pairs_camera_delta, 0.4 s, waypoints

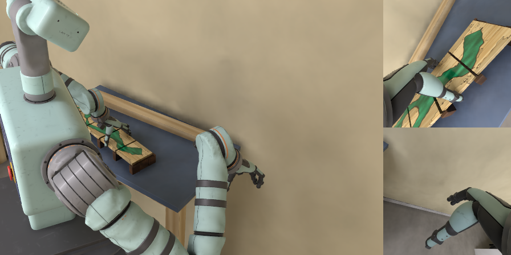R 125 155 1205, -4 81 59, 90 -23 38, 81, tips 13 -10 103, 18 89 104, 3 90 105. L -287 51 1685, -20 85 48, -74 19 -64, 81, tips 18 -16 108, 18 -113 87, 4 -113 90. Base. Camera 1081, 4 -81 -59

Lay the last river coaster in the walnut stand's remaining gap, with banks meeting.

R: position x=+0 y=+0 z=+0 rotation rx=+0.0 ry=+0.0 rz=+0.0 | L: position x=+2 y=-5 z=-2 thumb thumb_x=+1 thumb_y=+2 thumb_z=+0 index index_x=+0 index_y=+0 index_z=+0 middle middle_x=+0 middle_y=+1 middle_z=+0 | base forward=+0 left=+0 turn_left=+0.0
